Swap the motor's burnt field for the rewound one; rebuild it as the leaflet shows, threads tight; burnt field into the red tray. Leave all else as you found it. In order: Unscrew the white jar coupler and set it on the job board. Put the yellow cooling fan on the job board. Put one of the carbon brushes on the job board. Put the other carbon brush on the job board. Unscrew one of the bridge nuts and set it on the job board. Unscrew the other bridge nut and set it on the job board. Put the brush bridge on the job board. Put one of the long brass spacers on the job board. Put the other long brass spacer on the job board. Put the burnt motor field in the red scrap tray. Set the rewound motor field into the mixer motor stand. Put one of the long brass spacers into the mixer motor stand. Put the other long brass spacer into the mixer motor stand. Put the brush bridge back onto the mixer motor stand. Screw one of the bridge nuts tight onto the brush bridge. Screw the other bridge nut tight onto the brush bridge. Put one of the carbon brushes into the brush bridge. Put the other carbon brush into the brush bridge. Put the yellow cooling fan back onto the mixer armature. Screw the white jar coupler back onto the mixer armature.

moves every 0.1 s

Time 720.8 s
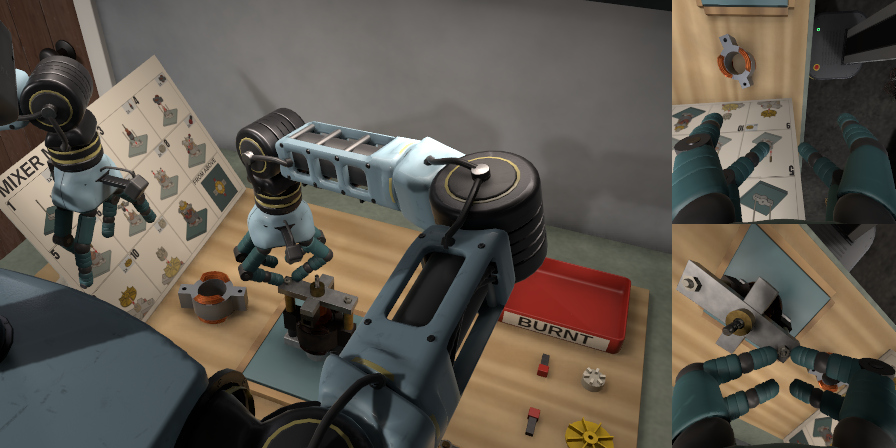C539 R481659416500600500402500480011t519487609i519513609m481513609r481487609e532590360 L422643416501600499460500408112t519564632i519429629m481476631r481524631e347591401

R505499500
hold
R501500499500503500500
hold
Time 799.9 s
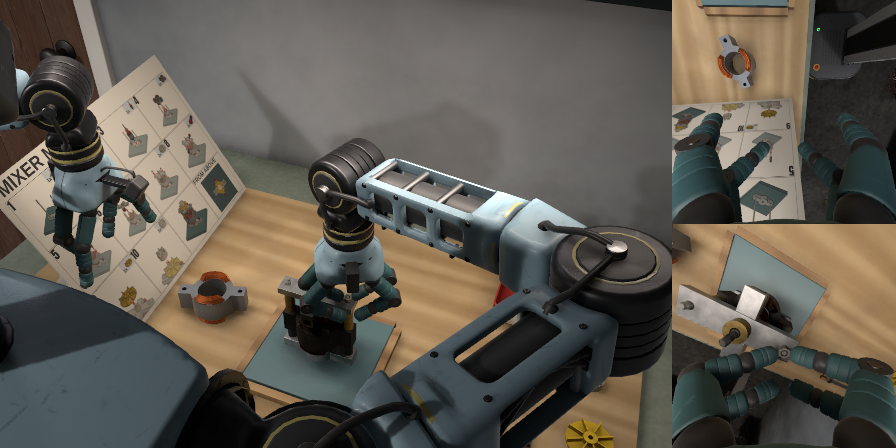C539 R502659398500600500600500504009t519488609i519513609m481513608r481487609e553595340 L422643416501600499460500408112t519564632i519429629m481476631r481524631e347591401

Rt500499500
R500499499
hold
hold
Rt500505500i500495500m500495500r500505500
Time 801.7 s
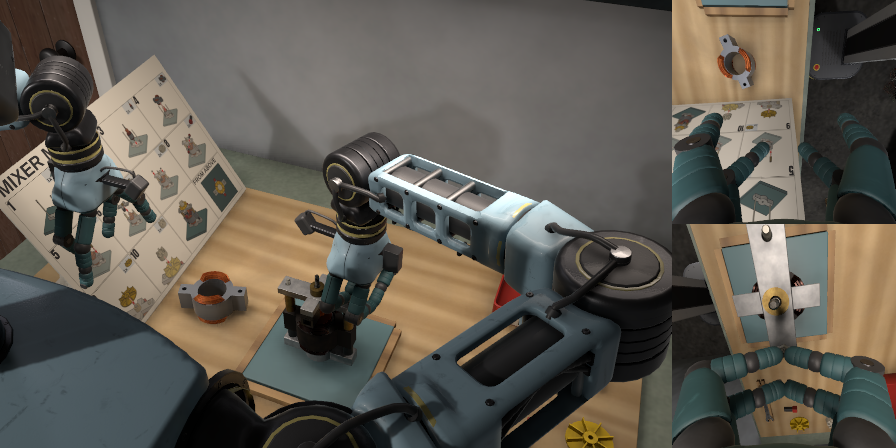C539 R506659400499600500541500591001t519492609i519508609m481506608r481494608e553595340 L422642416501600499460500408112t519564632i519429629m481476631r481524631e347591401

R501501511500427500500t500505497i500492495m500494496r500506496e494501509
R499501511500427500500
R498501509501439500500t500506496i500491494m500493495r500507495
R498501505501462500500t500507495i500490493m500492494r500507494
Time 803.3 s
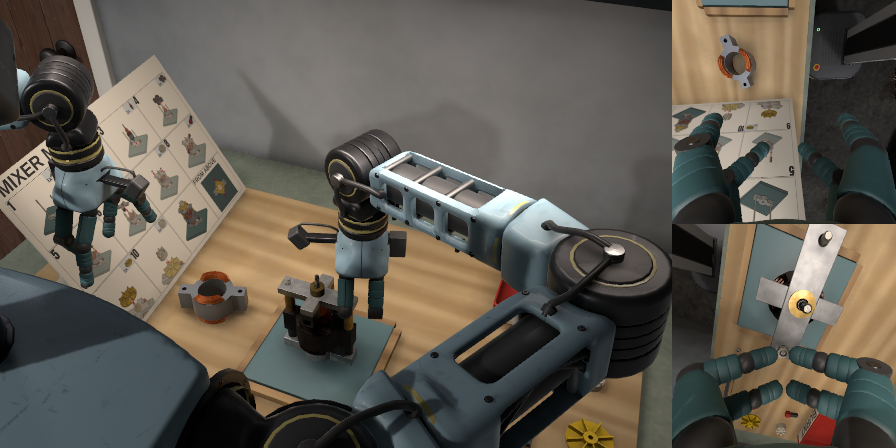C539 R507659401500600499518501598010t519487609i519512609m481510607r481491607e552596341 L422643416501600499460500408112t519564632i519429629m481476631r481524631e347591401

R496499488501573500500t500500501m500502501r500497501e503497495
R494499489501573500500t500501500m500502501e501498498
R492499491500573500500m500502501r500497501e500500500
R490500493500573500500m500502501r500498501e498499503
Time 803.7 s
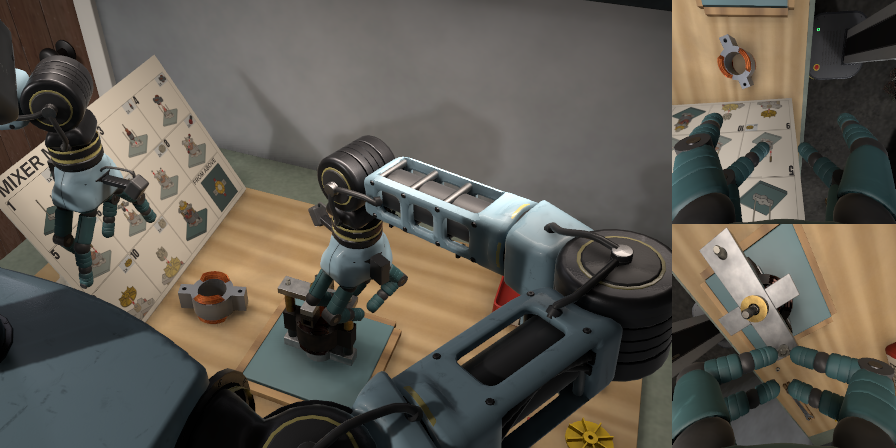C539 R505659398500600500586500551010t519487609i519513609m481512608r481488608e553595339 L422643416501600499460500408112t519564632i519429629m481476631r481524631e347591401

R489500495500569500500e498499503
R492500497500550500500e498498503
R495499498
hold
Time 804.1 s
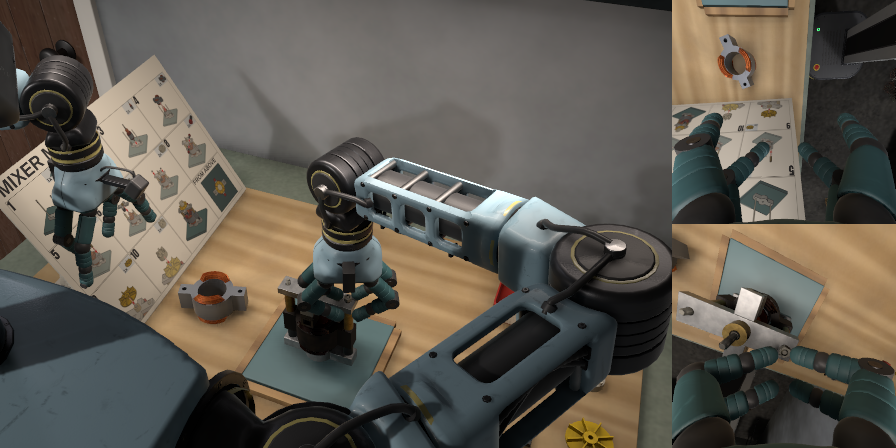C539 R502659398500600500600500500010t519487609i519513609m481513609r481487609e553594340 L422642416501600499460500408112t519564632i519429629m481476631r481524631e347591401

hold
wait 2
Rt500505500i500495500m500495500r500504500
hold
Rt500505500m500495500r500505500
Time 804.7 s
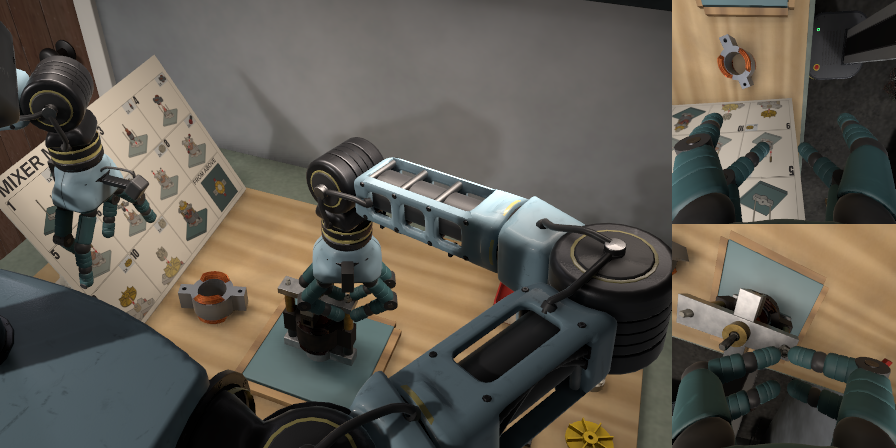C539 R502659398500600500600500499005t519490609i519511609m481511609r481489609e552594341 L422643416501600499460500408112t519564632i519429629m481476631r481524631e347591401

Rt500499500i500501500m500495500r500505500
Rt500499500m500496500r500505500
Rt500501499i500498499m500499499r500501499
Rt500504498i500495498m500497497r500502497
hold
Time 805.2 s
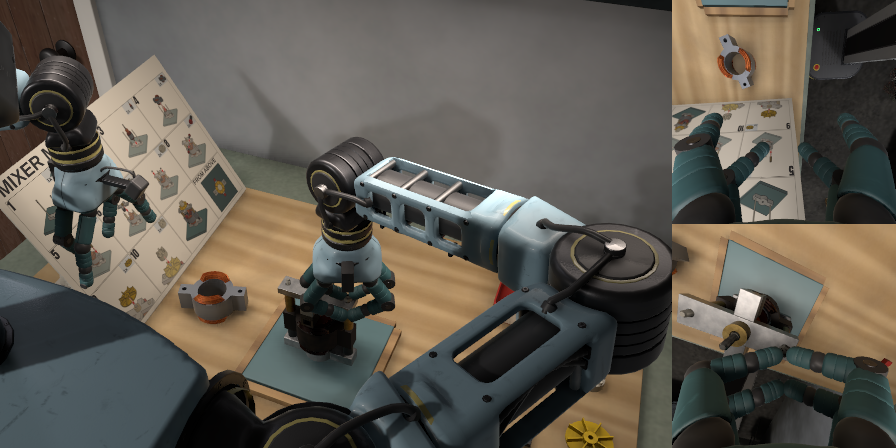C539 R502659398500600500600500499001t519492608i519509608m481506609r481493609e552594341 L422643416501600499460500408112t519564632i519429629m481476631r481524631e347591401

R502500499500490500500
R505501499500471500500r500503498
R508501500500454500500t500503498i500495497m500497497
R509501502500444500500t500504498i500494497m500496497r500504498
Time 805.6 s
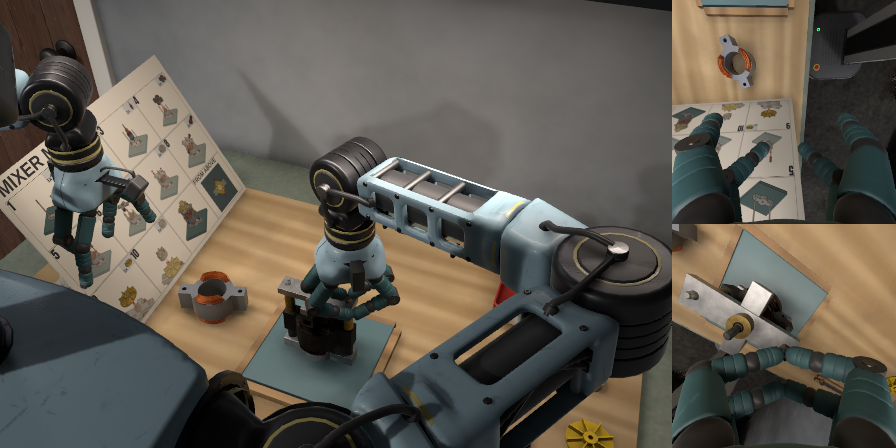C539 R503659398500600500598500518001t519492608i519509608m481506608r481493608e553595340 L422643416501600499460500408112t519564632i519429629m481476631r481524631e347591401

R509501504500440500500
R508501505500439500500i500493496m500495497r500505497
R507501507500438500500t500505497i500492495m500494496r500506496e498500503
R506501508500438500500
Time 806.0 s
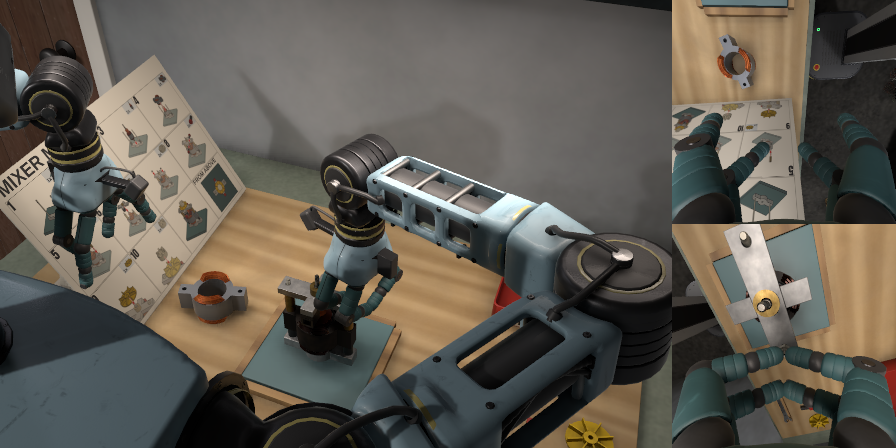C539 R506659399500600500558500581001t519492609i519509609m481505608r481494607e553595339 L422643416501600499460500408112t519564632i519429629m481476631r481524631e347591401

R504501507500449500500t500506496i500491494m500493495r500507495
R502501504500468500500
Rt500507495i500490493m500492494r500507494
hold
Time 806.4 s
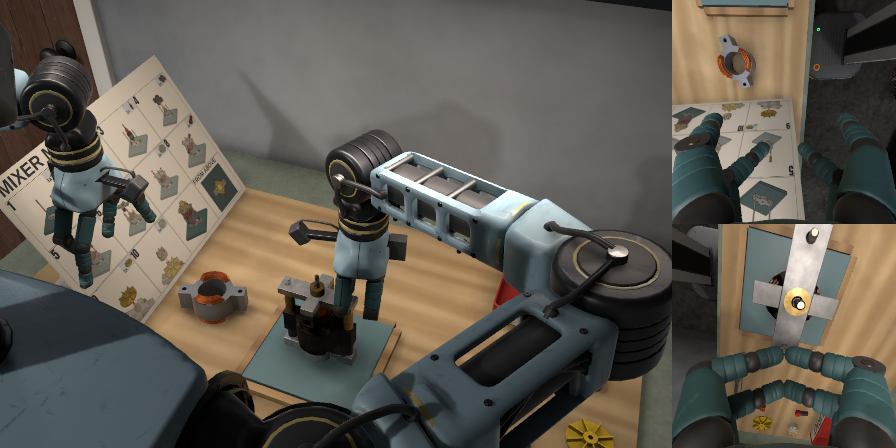C539 R507659401499600500517500599000t519492609i519509608m481505607r481494607e553595340 L422643416501600499460500408112t519564632i519429629m481476631r481524631e347591401

hold
hold
Rt500506496i500492494m500494495r500506495
R500501499500504500500t500502499i500497499m500498499r500502499
R500501496500520500500t500499500i500501500m500501500r500499500
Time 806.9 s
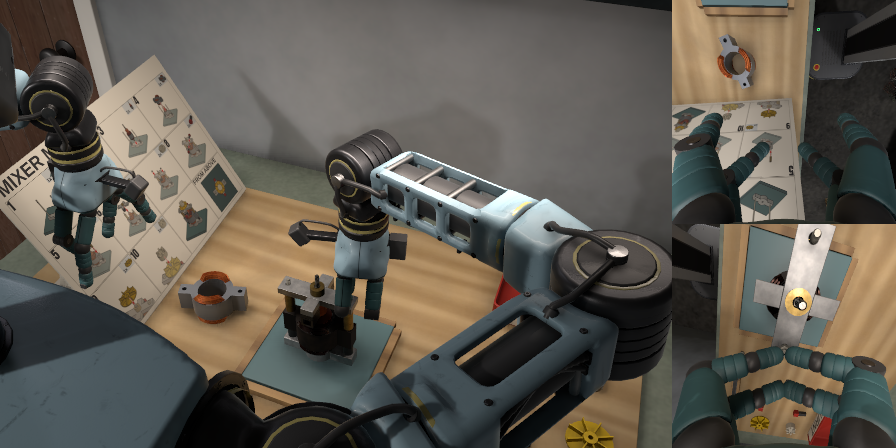C539 R507659401499600500516500599000t519492609i519509608m481505607r481494607e553595340 L422643416501600499460500408112t519564632i519429629m481476631r481524631e347591401

R498501494500538500500t500496500i500504500m500503500r500497500
R497501492500551500500t500495500i500505500m500504500r500496500
R495500491500557500500e501497498
R493499492500559500500i500501500
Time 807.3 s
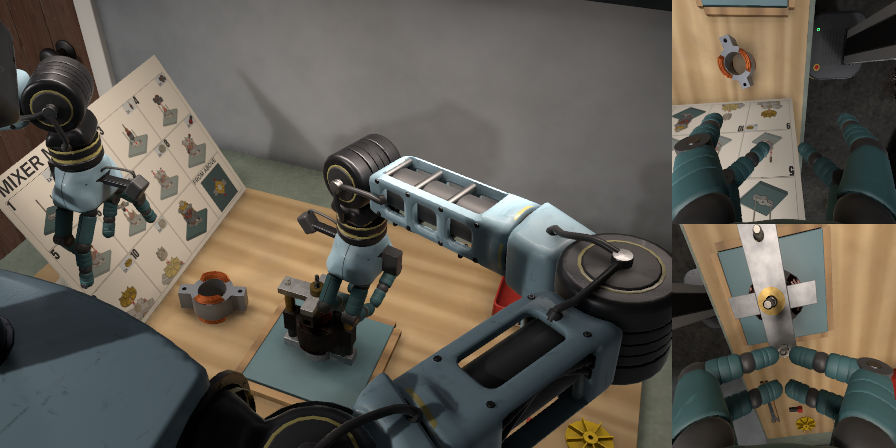C539 R506659399499600500562500578009t519488609i519513608m481509608r481490608e553596339 L422643416501600499460500408112t519564632i519429629m481476631r481524631e347591401

R492499493500556500500m500503500r500498500
R494499495500541500500
Rm500503501r500498501
R499500498i500500501
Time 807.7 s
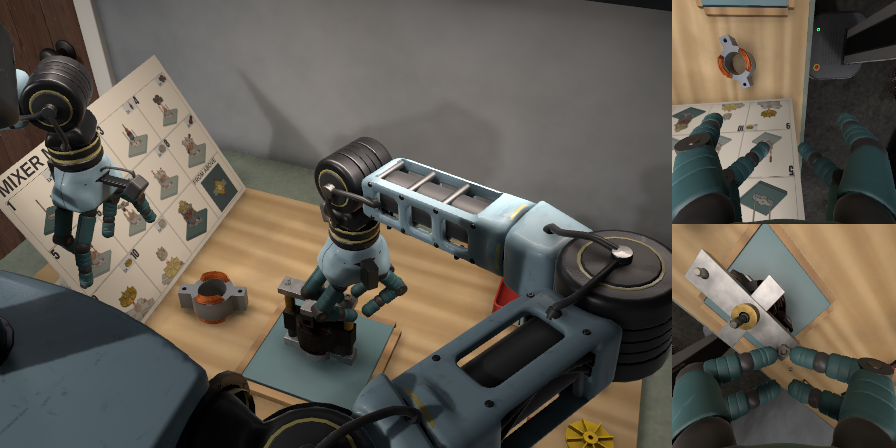C539 R504659398500600501593500537010t519487609i519513608m481512608r481488608e553595339 L422643416501600499460500408112t519564632i519429629m481476631r481524631e347591401

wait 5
R500499499
hold
hold
Rt500504501i500495500m500495501r500504501
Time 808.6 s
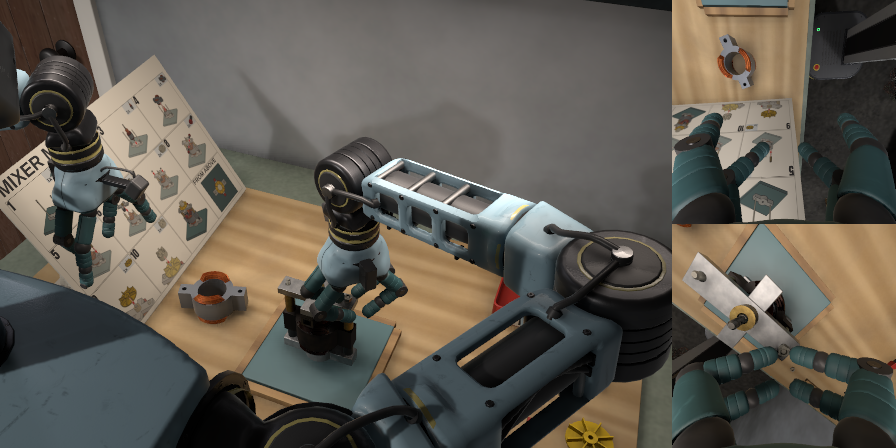C539 R504659398500600501593500536010t519487609i519513609m481513609r481488609e553595339 L422643416501600499460500408112t519564632i519429629m481476631r481524631e347591401

Rm500495501
Rt500505500i500495500m500495500r500505500
Rt500500499i500500499m500494500r500505500
Rt500501499i500498499m500498499r500501499
Rt500502498i500496497m500497497r500503497
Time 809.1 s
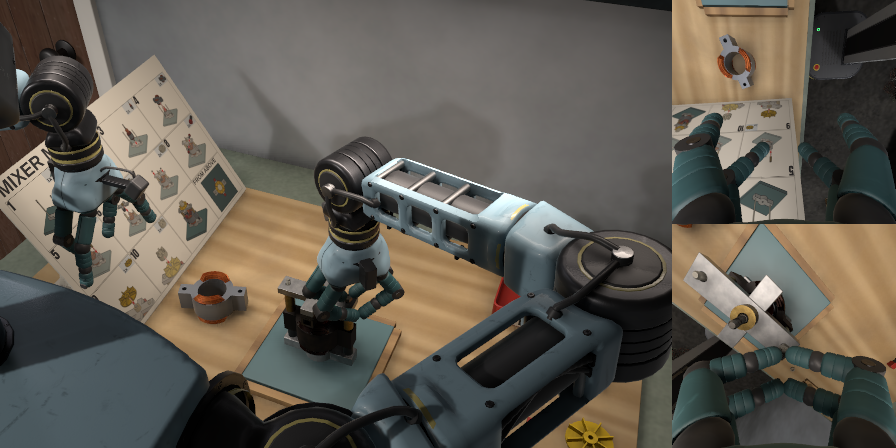C539 R504659398500600501593500536002t519491609i519509609m481507610r481493609e553595339 L422643416501600499460500408112t519564632i519429629m481476631r481524631e347591401

R500500499499499500500
R500500499499496500500t500503499i500496498m500497497
R502500500500484500500r500503498
R505500501500466500500i500495497m500496498r500504498
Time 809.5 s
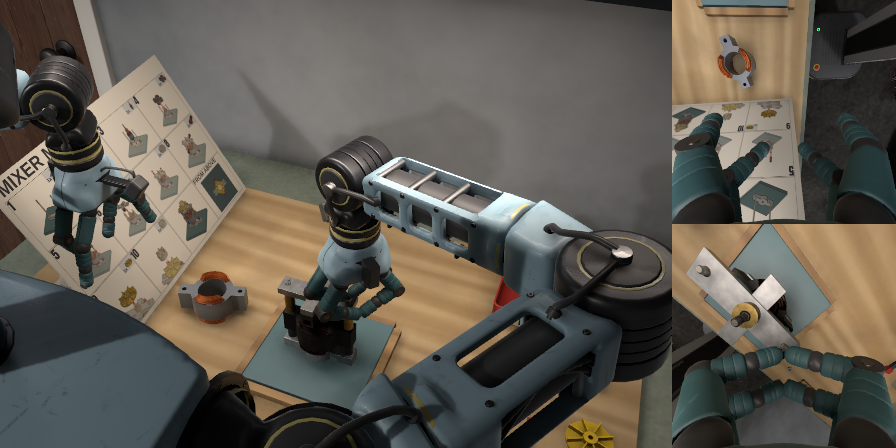C539 R504659398499600500589500545001t519492609i519509609m481506608r481493608e553595339 L422643416501600499460500408112t519564632i519429629m481476631r481524631e347591401

R506500504500450500500t500504498i500494496m500496497r500504497
R507500506500441500500i500493496m500495497r500505497e498500503
R505500505500449500500t500505497i500492495m500495496
R503500503500468500500i500492494m500494496r500506496
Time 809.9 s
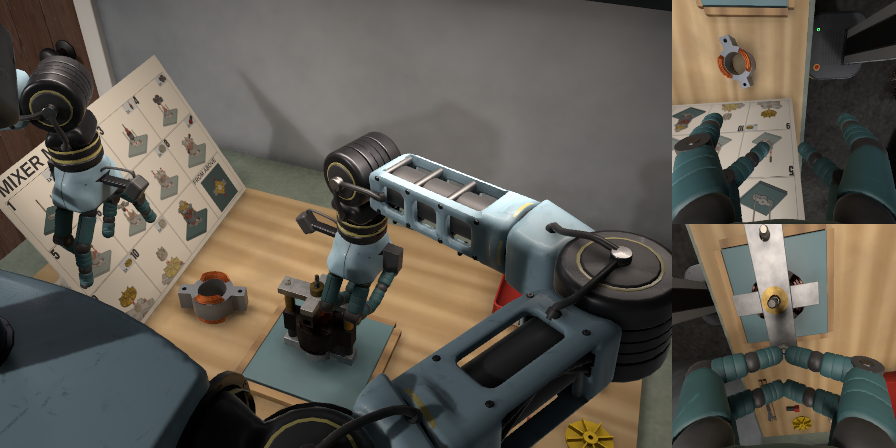C539 R506659400499600500548501588000t519492609i519508609m481506608r481494608e553595340 L422643416501600499460500408112t519564632i519429629m481476631r481524631e347591401

hold
Rt500506496i500490493m500493495r500507495
hold
hold
R500498499
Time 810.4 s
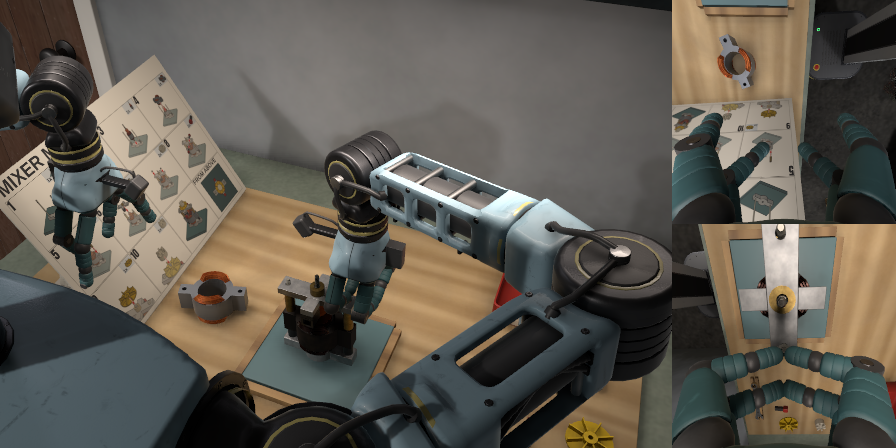C539 R507659400499600499541501591000t519492609i519508609m481505608r481494607e553595340 L422643416501600499460500408112t519564632i519429629m481476631r481524631e347591401

R500496499
R500495499
R500493498
R500492498501500500500
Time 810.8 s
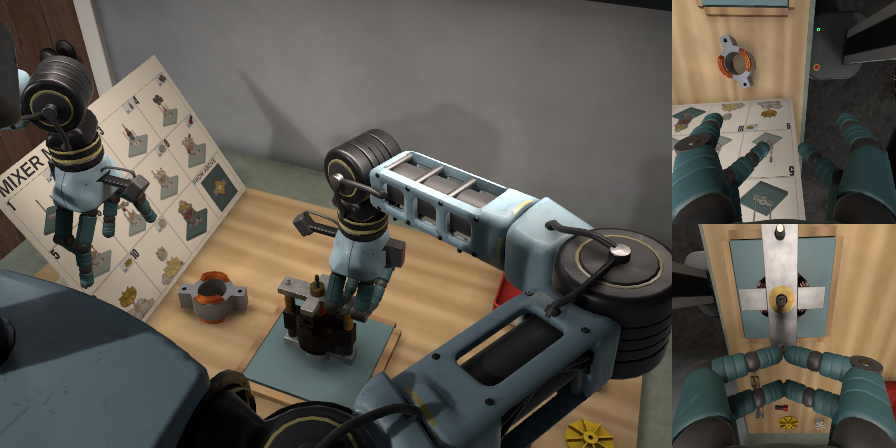C539 R507658400500600499541501591000t519493609i519507609m481505608r481494607e553595340 L422643416501600499460500408112t519564632i519429629m481476631r481524631e347591401

R500492498
R500495499t500504497i500493495m500492494r500508495
hold
hold
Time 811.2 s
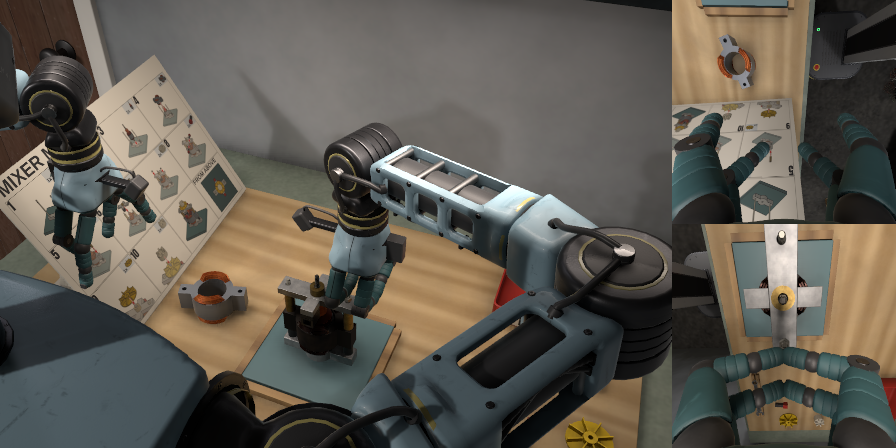C539 R507656400500600500541500591000t519494607i519505607m481505608r481494608e553594339 L422643416501600499460500408112t519564632i519429629m481476631r481524631e347591401

hold
hold
hold
R500500498500501500500t500501499i500497497m500497497r500503497
R499500497500509500500t500495501i500504500m500504500r500496500
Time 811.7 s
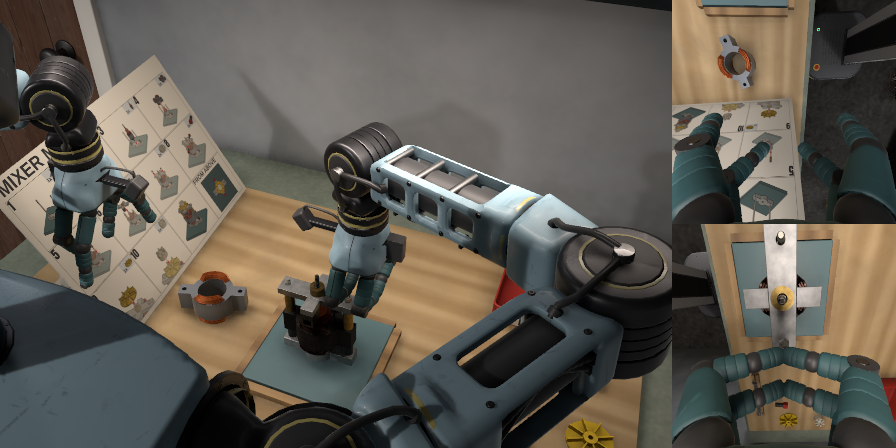C539 R507656400500600500542500591000t519494607i519505608m481506608r481494608e553594339 L422643416501600499460500408112t519564632i519429629m481476631r481524631e347591401

R498500496500517500500t500492501i500509501m500509501r500491501
R498499497500516500500t500493501
R499499498500510500500t500496501i500506501
hold
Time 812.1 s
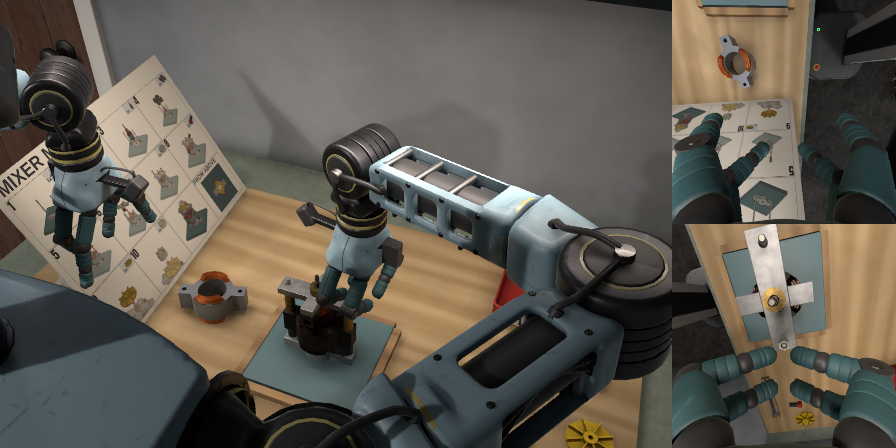C539 R506656400500600500556500583011t519486609i519514609m481514609r481486609e553594339 L422643416501600499460500408112t519564632i519429629m481476631r481524631e347591401

hold
Rr500501500
Ri500499500m500499500r500501500
R499500498500509500500t500501500
R497501496500525500500
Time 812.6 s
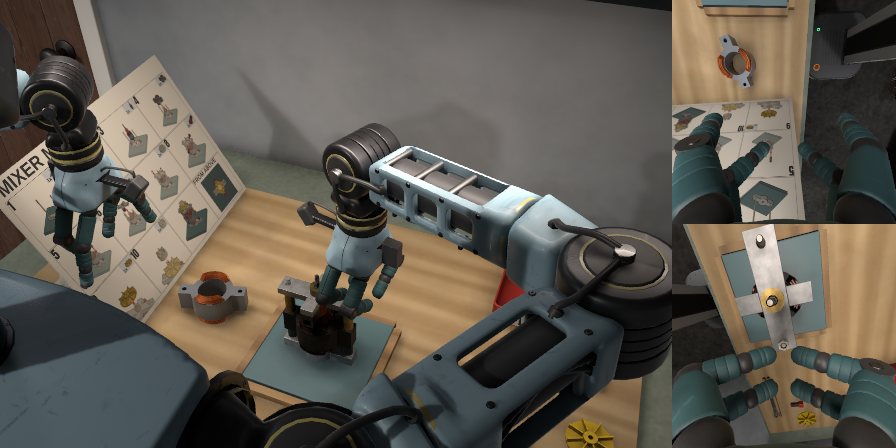C539 R506656400500600500558500581011t519486609i519514609m481514609r481486609e553594339 L422643416501600499460500408112t519564632i519429629m481476631r481524631e347591401

R494502495500539500500
R493503495500546500500
R493503495500549500500e497497504
R493503495500550500500
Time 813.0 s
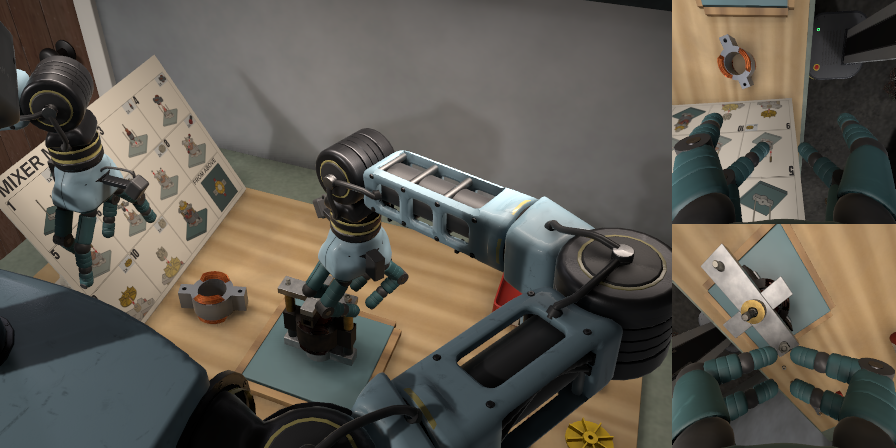C539 R504657398500600500590500545010t519487609i519513609m481513609r481487609e553594340 L422643416501600499460500408112t519564632i519429629m481476631r481524631e347591401

R494503495500542500500
R496505496500526500500
R498505498
R500504499
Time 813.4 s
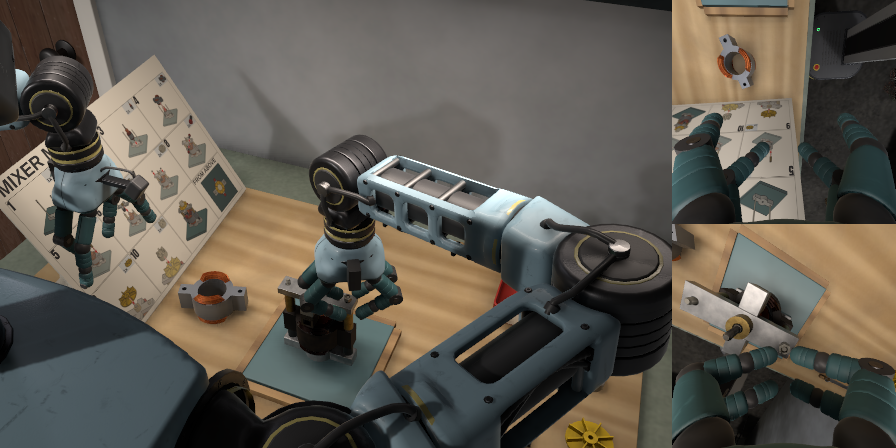C539 R503658397500600500600500509010t519487609i519513609m481513609r481487609e553594340 L422643416501600499460500408112t519564632i519429629m481476631r481524631e347591401

hold
hold
hold
Rt500505500i500495500m500495500r500505500
hold
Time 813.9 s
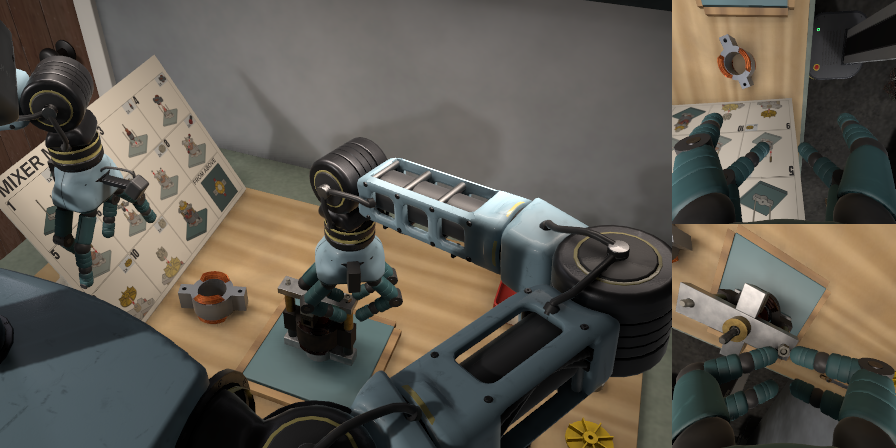C539 R503659397500600500600500509008t519488609i519512609m481513609r481487609e553594340 L422643416501600499460500408112t519564632i519429629m481476631r481524631e347591401

Rt500505500m500495500
Rt500499500i500500501m500495500r500505500
Ri500501500m500495500r500505500
Rt500501500i500499500m500500499r500500499
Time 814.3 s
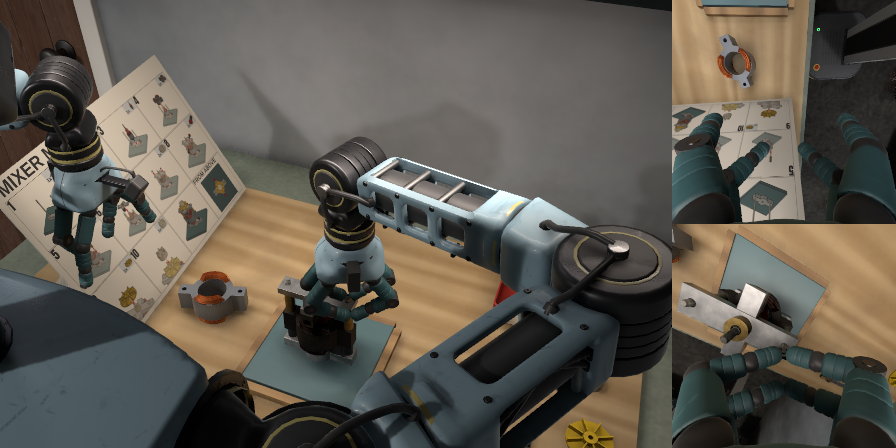C539 R503659397500600500600500509004t519490609i519510609m481507609r481493609e553594340 L422643416501600499460500408112t519564632i519429629m481476631r481524631e347591401

Rt500504498i500496497m500498497r500502497
hold
Ri500496498
R501500499500498500500m500497499r500503499
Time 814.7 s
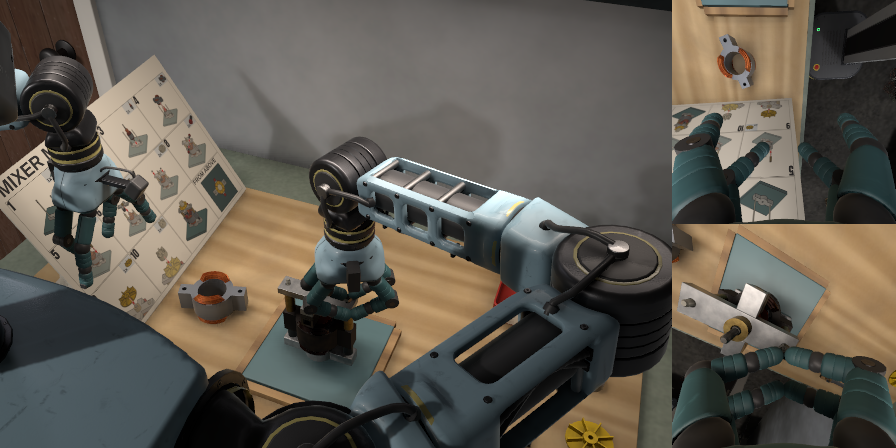C539 R503659397500600500600500509001t519492608i519509608m481506607r481493607e553594340 L422643416501600499460500408112t519564632i519429629m481476631r481524631e347591401

R501500499500492500500t500503498i500495497m500497498r500503498
R504500500500478500500m500496498r500504498
R506500500500464500500
R507500502500455500500t500505497i500494496m500495497r500505497
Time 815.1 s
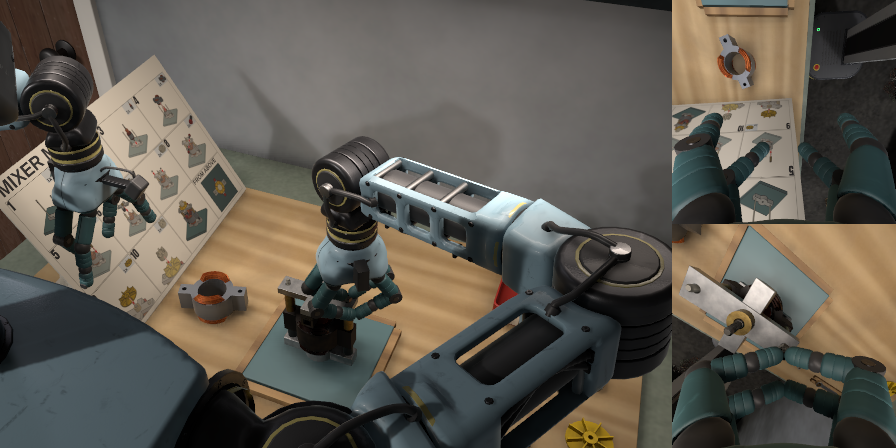C539 R504659398500600500596500529001t519492608i519509608m481506608r481494607e553595340 L422643416501600499460500408112t519564632i519429629m481476631r481524631e347591401

R507500503500450500500
R506501504500449500500i500492495m500494496r500506496
R506501505500451500500
R504501503500465500500t500506496i500491494m500493495r500507495e499497501
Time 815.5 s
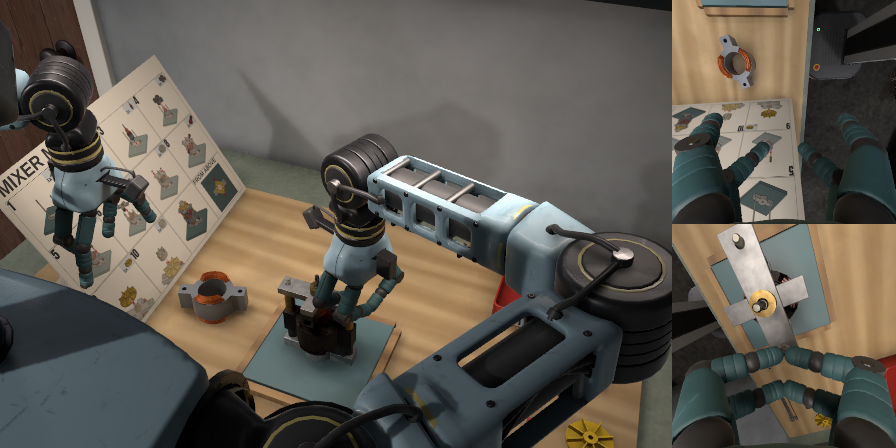C539 R506659399500600500564500577000t519492608i519509608m481505607r481494607e553595339 L422643416501600499460500408112t519564632i519429629m481476631r481524631e347591401

Re500498500
hold
hold
hold
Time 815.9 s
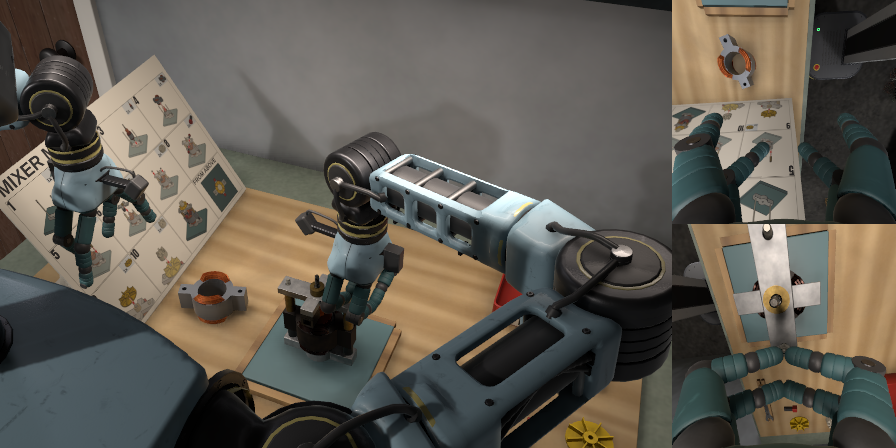C539 R506659400499600500550500586000t519492608i519509608m481505607r481494607e553595339 L422643416501600499460500408112t519564632i519429629m481476631r481524631e347591401

hold
R500499499
R500497499
R500495499
R500493499
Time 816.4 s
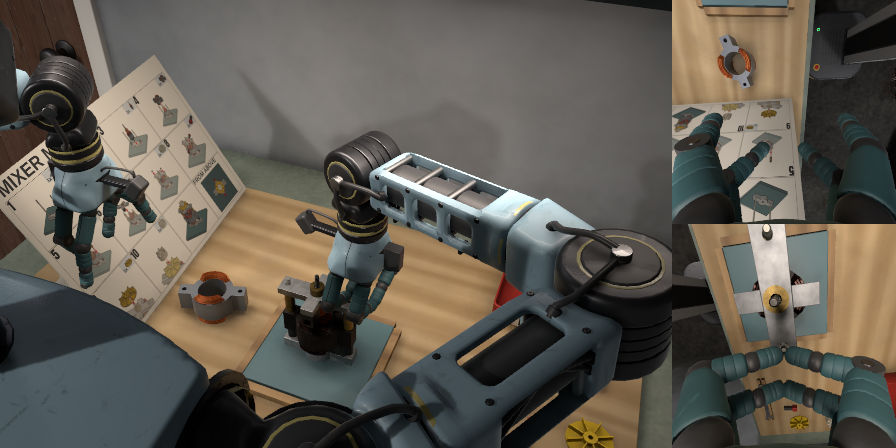C539 R507658400500600500550501586000t519492609i519509608m481505607r481494607e553595339 L422643416501600499460500408112t519564632i519429629m481476631r481524631e347591401

R500493499
R500494499
R500496498
hold
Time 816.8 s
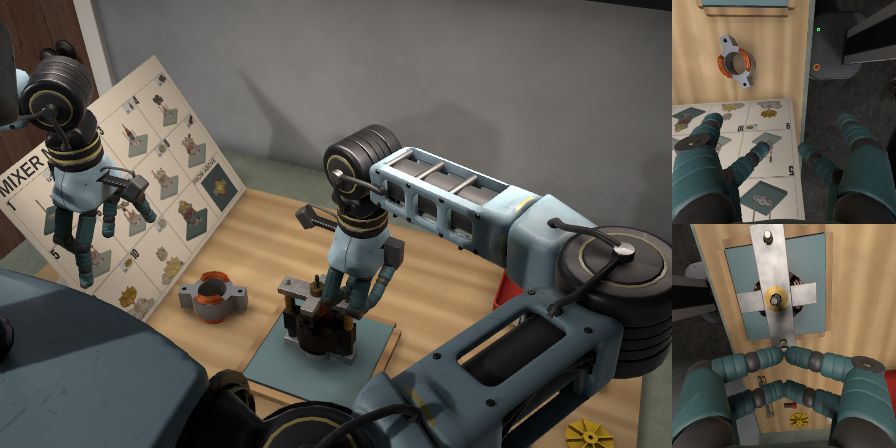C539 R507656400500600500551500586000t519492609i519509609m481505607r481494607e553594339 L422643416501600499460500408112t519564632i519429629m481476631r481524631e347591401

hold
R499499499
hold
hold
R500493499
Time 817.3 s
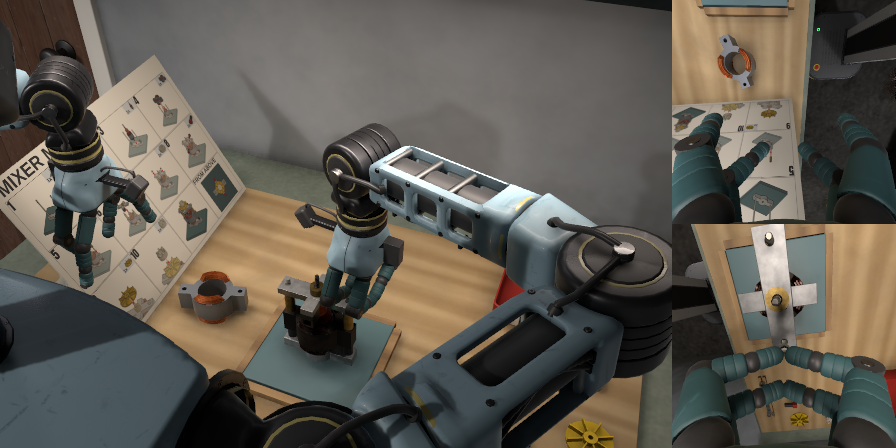C539 R506656400500600500551501586000t519492609i519509609m481505607r481494607e553594339 L422643416501600499460500408112t519564632i519429629m481476631r481524631e347591401

R500486499
R500478499
R503474498
R518474491500501500500
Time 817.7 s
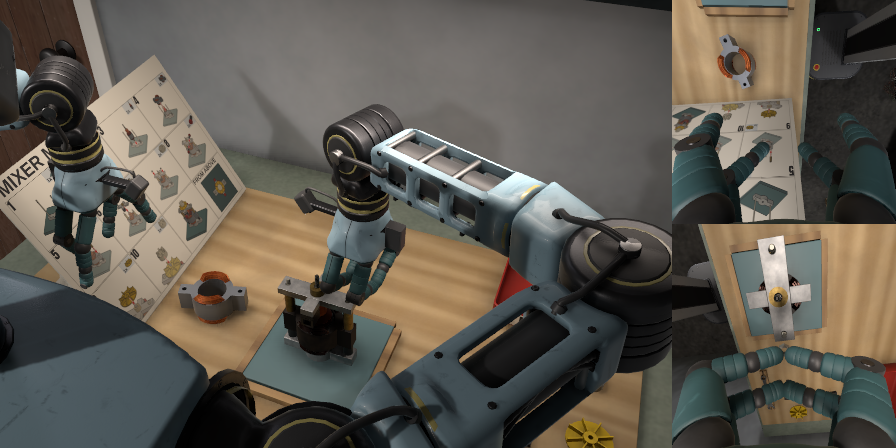C539 R507649400500600500551500586000t519492609i519509609m481505607r481494607e553592339 L422643416501600499460500408112t519564632i519429629m481476631r481524631e347591401

R535479483500502500500
R553490475500503500500
R561504471500504500500
R554523474500504499500
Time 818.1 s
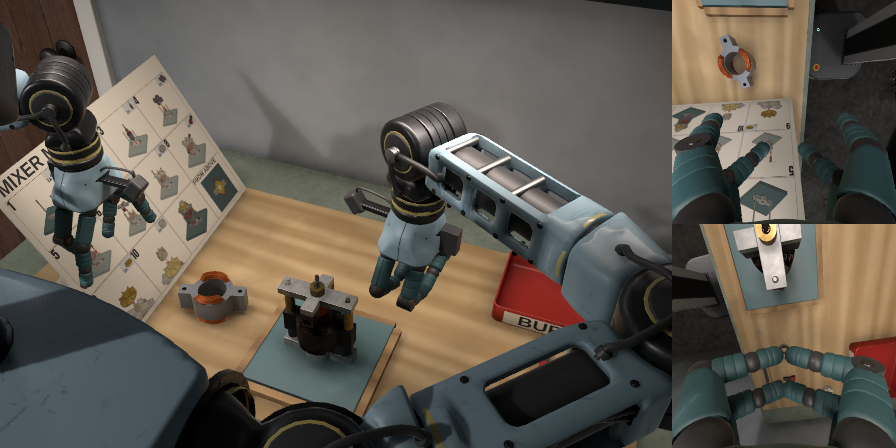C539 R521646393499600500553500585000t519492609i519509609m481505607r481494607e559592326 L422643416501600499460500408112t519564632i519429629m481476631r481524631e347591401

R540540481e510513471
R522551489
R510556495
R503557498
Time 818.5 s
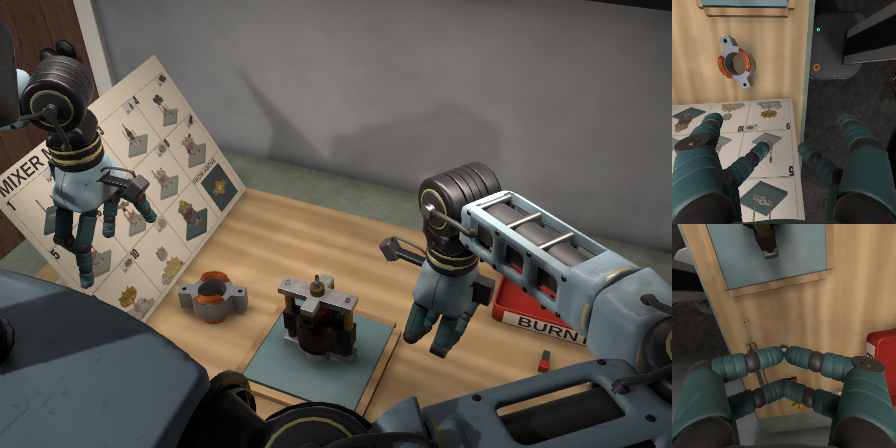C539 R532663389500600500555500583000t519492609i519509609m481505607r481494607e562597319 L422643416501600499460500408112t519564632i519429629m481476631r481524631e347591401

R500557498
R499557498
R499556498
R499549499
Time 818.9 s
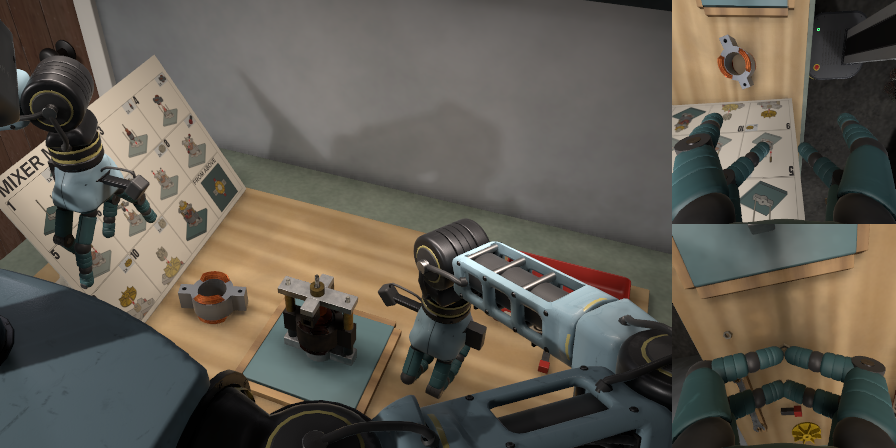C539 R532683388500600500555500583000t519492609i519509609m481505607r481494607e561603321 L422643416501600499460500408112t519564632i519429629m481476631r481524631e347591401

R499540499
R499528499e497506508
R499519499e498504505
R500510499i500490492
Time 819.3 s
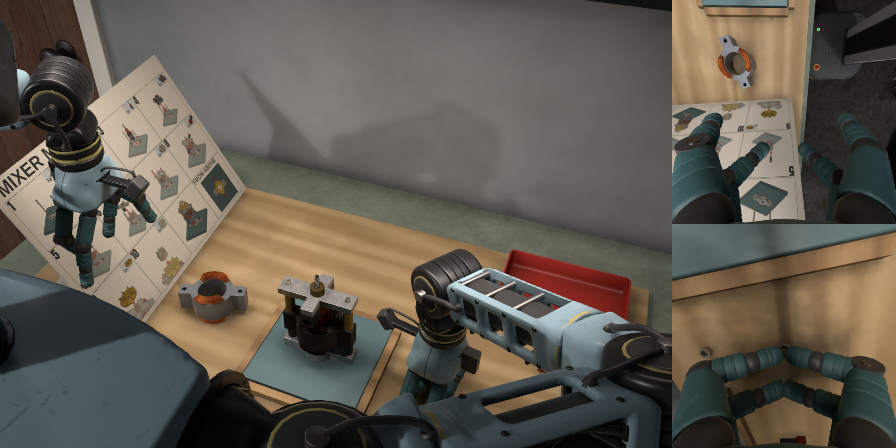C539 R532692388500600500555500583000t519492609i519509609m481505607r481494607e560607324 L422643416501600499460500408112t519564632i519429629m481476631r481524631e347591401

hold
hold
hold
Rt500503498i500495496m500496497r500503497
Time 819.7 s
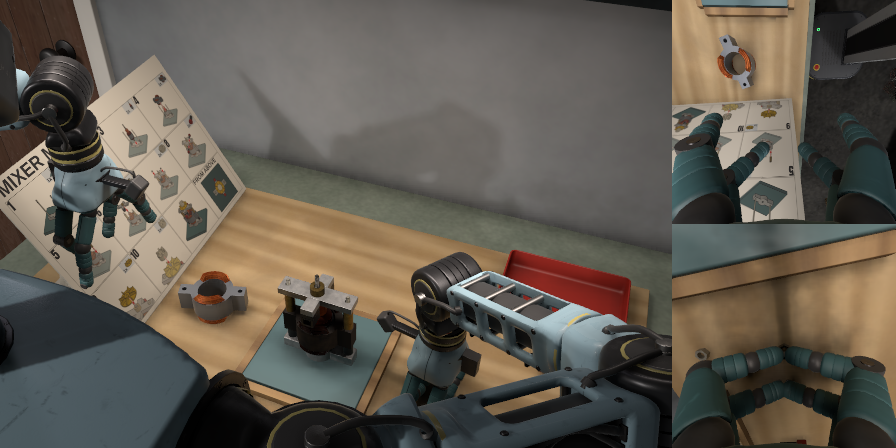C539 R532693388500600500555500583000t519492609i519509609m481505607r481494607e560607324 L422643416501600499460500408112t519564632i519429629m481476631r481524631e347591401

Rt500500499i500499500m500500501r500501500
Rt500498500i500502500m500502500r500498500
R499498499t500495500i500505500m500504500r500496500
R499489499t500495500i500506500m500505499r500495499
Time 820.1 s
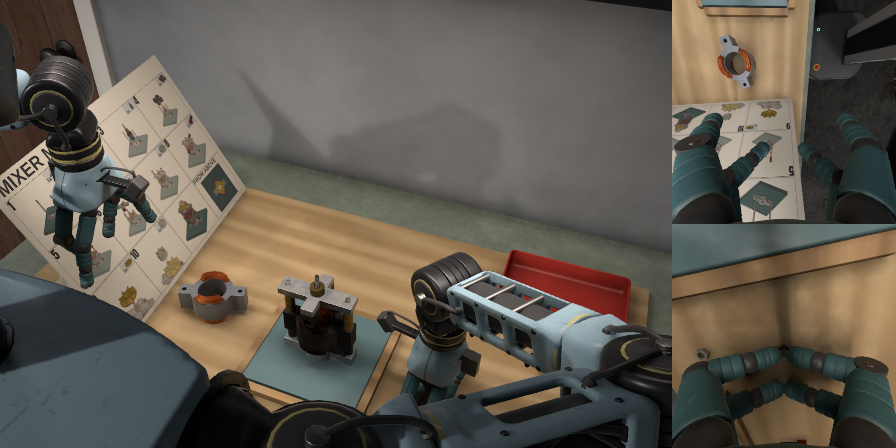C539 R532693388500600500555500583006t519489609i519511609m481508608r481491608e560607324 L422643416501600499460500408112t519564632i519429629m481476631r481524631e347591401

R499477499t500496500i500504500m500505500r500495500
R500466499m500504501r500496501
R500459499m500503501
R500459499
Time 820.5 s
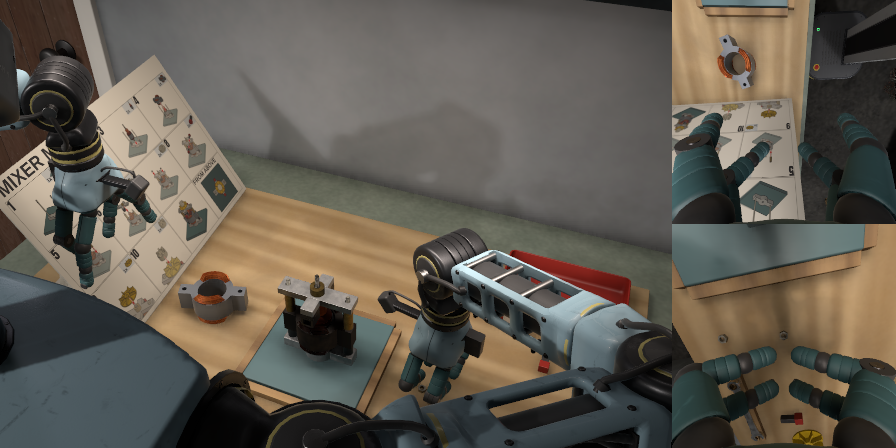C539 R532682388500600501555499583012t519486609i519514609m481513608r481487608e561604321 L422643416501600499460500408112t519564632i519429629m481476631r481524631e347591401

R499464499r500499501
R500476500
R499488499
hold
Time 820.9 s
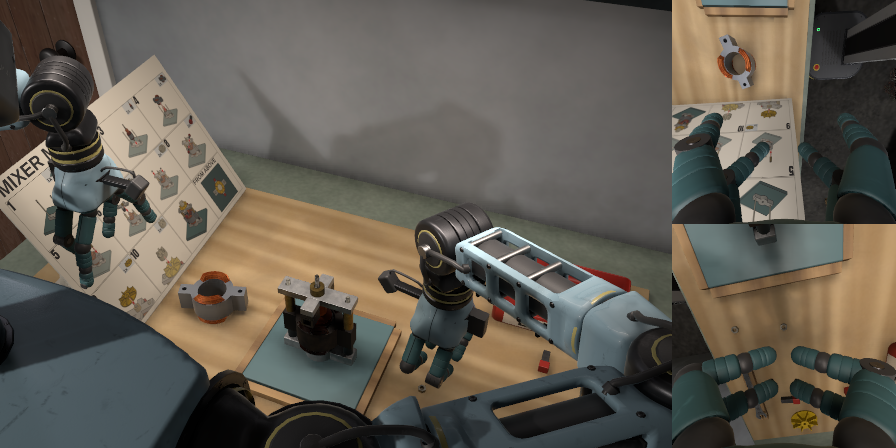C539 R532674388500600500555500583012t519486609i519514609m481513609r481487609e562601320 L422643416501600499460500408112t519564632i519429629m481476631r481524631e347591401

hold
R500499499
hold
Rt500498503i500502503m500503503r500498503
Rt500488514i500512514m500513514r500487514
Rt500470522i500531522m500532522r500468522
